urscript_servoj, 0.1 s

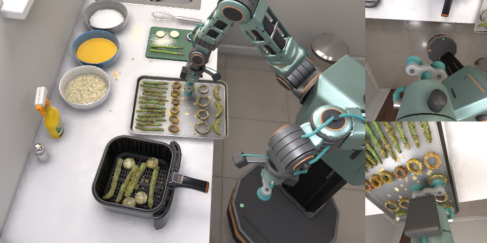R joints 150 22 -62 134 -24 -5 -8, 268 -535 27, 16 -5 -99, -76 -65 -10, 0. L joints 158 -11 37 72 25 -83 136, 498 -24 369, -1 -2 -100, -84 -54 2, 40. Torso joints 662. Camera 882 74 1138, -38 -39 -84, -76 64 5
servoj([2.6234, 0.3823, -1.0814, 2.3413, -0.4139, -0.0918, -0.1437]) # right
rq_move(255) # right
servoj([2.7656, -0.1935, 0.6452, 1.2599, 0.4397, -1.4439, 2.3718]) # left
rq_move(0) # left
set_torso([0.662])

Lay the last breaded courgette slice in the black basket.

servoj([2.5996, 0.4132, -1.0634, 2.3356, -0.4132, -0.0577, -0.1478]) # right
servoj([2.7650, -0.1938, 0.6442, 1.2592, 0.4394, -1.4447, 2.3713]) # left
